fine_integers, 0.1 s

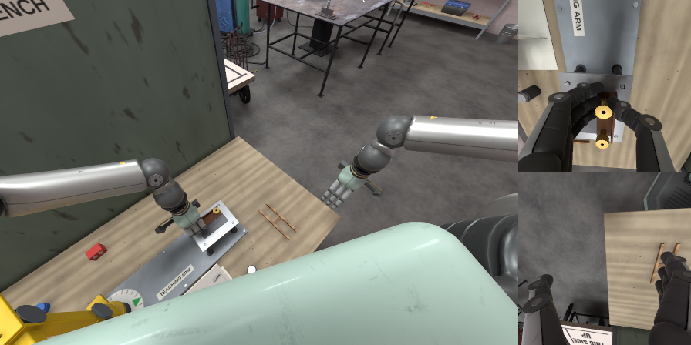R 375 -420 216, 15 -8 -99, -48 86 -14, 126, tips 0 -86 138, 23 85 140, 0 85 140, -23 84 140. L 414 145 138, -5 -3 -100, 92 39 -6, 8, tips 0 13 144, 23 -11 145, 0 -13 145, -23 -14 146. Base. Camera 122 -20 836, 54 -16 -83, -28 -96 0
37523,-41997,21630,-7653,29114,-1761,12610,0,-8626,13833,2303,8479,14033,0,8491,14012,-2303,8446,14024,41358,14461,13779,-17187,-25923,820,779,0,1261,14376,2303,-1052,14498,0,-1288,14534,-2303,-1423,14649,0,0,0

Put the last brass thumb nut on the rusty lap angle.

37553,-42057,21584,-7652,29117,-1737,12610,0,-8664,13824,2303,8523,13995,0,8483,14012,-2303,8506,14044,41413,13960,13707,-22695,-21125,825,815,0,1361,14376,2303,-1352,14598,0,-1288,14634,-2303,-1179,14525,1,-4,-4
